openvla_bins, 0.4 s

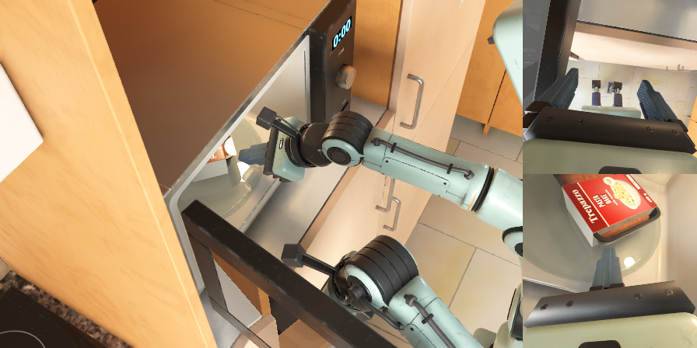R -22 -30 1039, -67 10 73, 17 -94 28, 0. L 92 190 877, -20 35 91, 57 -71 40, 94. Camera 828, -8 -61 -79

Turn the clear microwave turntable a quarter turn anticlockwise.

128 124 131 128 129 129 0 128 128 128 128 128 128 255
